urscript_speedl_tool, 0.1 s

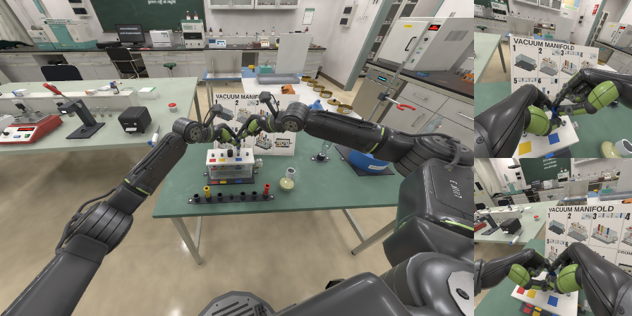R 10 341 504, -71 70 -3, -5 0 100, 0, tips 15 37 124, 16 56 126, 6 43 74, -10 40 66, -21 39 60. L 2 371 501, 71 70 4, 6 0 -100, 3, tips 16 -35 125, 16 -61 125, 7 -45 65, -10 -42 57, -22 -41 52. Base. Head -19 42. Camera 549, 0 67 74, 100 0 0

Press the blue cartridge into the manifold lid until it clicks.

speedl(in_tool([-0.016, -0.002, 0.019, 0.00, 0.00, 0.00]), a=5) # right
rq_move(255) # right
set_thumb([0.000, 0.000, 0.000]) # right
set_index([0.000, 0.000, 0.000]) # right
set_middle([0.000, 0.000, 0.000]) # right
set_ring([0.000, 0.000, 0.000]) # right
set_little([0.000, 0.000, 0.000]) # right
speedl(in_tool([-0.004, 0.006, 0.003, 0.00, 0.00, 0.00]), a=5) # left
rq_move(255) # left
set_thumb([0.000, 0.000, 0.000]) # left
set_index([0.000, 0.000, 0.000]) # left
set_middle([0.000, 0.000, 0.000]) # left
set_ring([0.000, 0.000, 0.000]) # left
set_little([0.000, 0.000, 0.000]) # left
set_base([0.000, 0.000, 0.00])
set_head([0.00, 0.00])
